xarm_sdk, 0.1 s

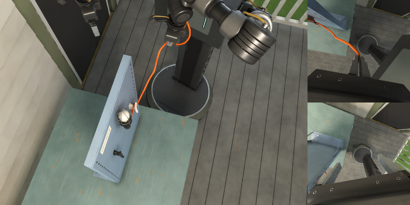R 401 -299 1355, -5 -2 -100, -68 -74 5, 110. L 303 5 1324, 0 -11 -99, -96 -28 3, 6. Camera 861 269 2233, -31 -19 -93, -53 85 0
right.set_servo_cartesian([400.7, -299.0, 1354.6, 177.2, 1.6, -42.6])
right.set_gripper_position(850)
left.set_servo_cartesian([302.9, 4.8, 1324.0, 178.3, -5.9, -73.7])
left.set_gripper_position(46)

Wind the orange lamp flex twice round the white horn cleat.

right.set_servo_cartesian([399.8, -299.1, 1355.0, 177.3, 1.6, -42.6])
left.set_servo_cartesian([348.7, -3.3, 1384.5, 184.3, -6.9, -74.8])
left.set_gripper_position(0)
